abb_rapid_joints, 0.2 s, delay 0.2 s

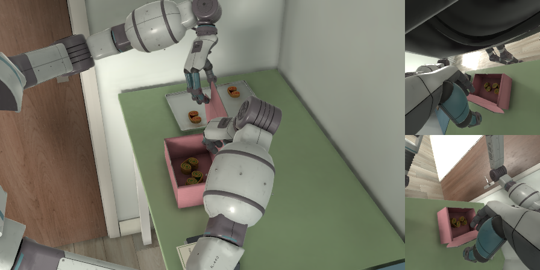R joints 72 11 -52 90 84 -86 -74, 638 188 213, 26 25 -93, -68 73 0, 59, tips 22 18 153, 30 97 155, 6 97 155. L joints 58 58 -24 85 109 -107 -112, 633 446 238, 28 -25 -93, 62 78 -2, 58, tips 21 -18 153, 30 -97 155, 6 -97 155. Torso joints 534. Base. Camera 361 -823 1154, 15 75 -64, 98 -19 1
T_ROB_R: MoveAbsJ [71.8,10.7,-51.6,90.4,83.7,-86.0,-74.4], vmax, fine, tool0;
T_ROB_R: g_MoveTo 58.9;
T_ROB_R: Set_thumb [21.6,18.0,153.5];
T_ROB_R: Set_index [29.6,97.4,154.7];
T_ROB_R: Set_middle [5.9,97.2,154.5];
T_ROB_L: MoveAbsJ [57.5,58.0,-23.8,85.0,109.1,-107.1,-111.9], vmax, fine, tool0;
T_ROB_L: g_MoveTo 58.2;
T_ROB_L: Set_thumb [21.4,-18.5,153.3];
T_ROB_L: Set_index [30.2,-96.9,154.9];
T_ROB_L: Set_middle [5.5,-97.3,154.8];
Set_torso [534.1];
Set_base [0.0,0.0,0.0];

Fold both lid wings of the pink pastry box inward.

T_ROB_R: MoveAbsJ [71.2,10.8,-51.8,90.4,83.3,-85.6,-74.9], vmax, fine, tool0;
T_ROB_R: g_MoveTo 58.7;
T_ROB_R: Set_thumb [21.6,18.2,153.5];
T_ROB_R: Set_index [29.6,97.2,154.7];
T_ROB_R: Set_middle [5.9,97.4,154.5];
T_ROB_L: MoveAbsJ [58.5,59.8,-30.2,83.6,110.1,-103.6,-117.8], vmax, fine, tool0;
T_ROB_L: g_MoveTo 58.0;
T_ROB_L: Set_thumb [21.6,-19.0,153.3];
T_ROB_L: Set_index [30.1,-97.1,155.0];
T_ROB_L: Set_middle [5.6,-97.4,154.8];
